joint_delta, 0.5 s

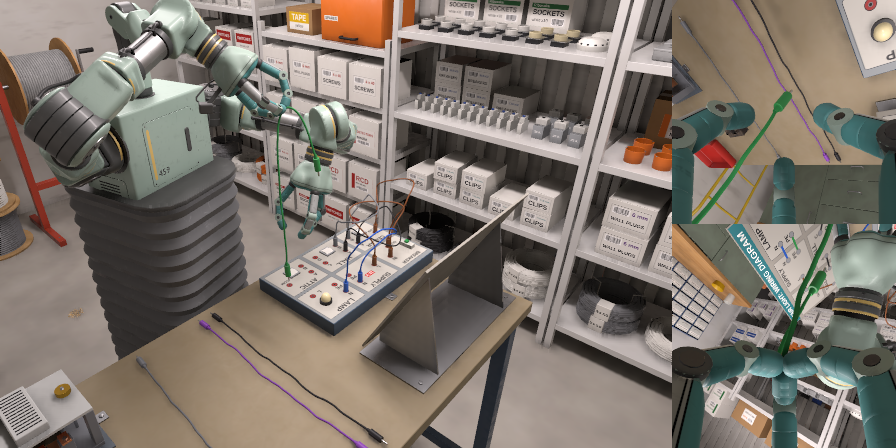R joints 120 33 -69 117 -129 108 115, 481 -58 546, 70 31 -65, -46 89 -6, 0, tips 0 -9 134, 7 4 133, -6 4 134. L joints 79 16 -60 93 -125 116 113, 482 -36 275, -11 -43 -90, 22 87 -44, 50, tips 0 33 146, 29 -16 147, -28 -16 147. Torso joints 447. Base. Camera 1012 -833 841, -41 76 -50, 88 47 -1

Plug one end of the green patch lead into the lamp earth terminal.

Rt500507495i492496493m510494492 L500500500500500500500499t500500500i500500500m500500500 B500500500
